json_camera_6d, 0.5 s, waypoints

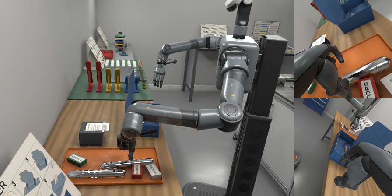R 89 -91 1690, -9 97 24, -22 21 -95, 35, tips 17 21 124, 26 72 125, 6 72 124, -15 72 121. L -82 238 1083, -5 92 38, 34 37 -86, 27, tips 17 -16 108, 27 -76 109, 6 -44 75, -13 -40 67. Base. Camera 693, 5 -93 -37
{"right": {"position": [0.089, -0.091, 1.690], "rotation": [0.972, 0.138, -0.189, -0.215, 0.215, -0.953], "gripper": 0.035, "thumb": [0.017, 0.021, 0.124], "index": [0.026, 0.072, 0.125], "middle": [0.006, 0.072, 0.124], "ring": [-0.015, 0.072, 0.121]}, "left": {"position": [-0.082, 0.238, 1.083], "rotation": [0.939, -0.090, 0.331, 0.339, 0.375, -0.863], "gripper": 0.027, "thumb": [0.017, -0.016, 0.108], "index": [0.027, -0.076, 0.109], "middle": [0.006, -0.044, 0.075], "ring": [-0.013, -0.040, 0.067]}, "base": [0.000, 0.000, 0.000]}

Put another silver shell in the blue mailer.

{"right": {"position": [0.089, -0.090, 1.690], "rotation": [0.972, 0.139, -0.190, -0.217, 0.216, -0.952], "gripper": 0.035, "thumb": [0.017, 0.021, 0.124], "index": [0.026, 0.072, 0.125], "middle": [0.006, 0.072, 0.124], "ring": [-0.015, 0.072, 0.121]}, "left": {"position": [-0.088, 0.299, 1.109], "rotation": [0.941, -0.086, 0.328, 0.336, 0.374, -0.865], "gripper": 0.027, "thumb": [0.017, -0.016, 0.107], "index": [0.027, -0.076, 0.109], "middle": [0.006, -0.044, 0.074], "ring": [-0.013, -0.040, 0.067]}, "base": [0.000, 0.000, -0.001]}
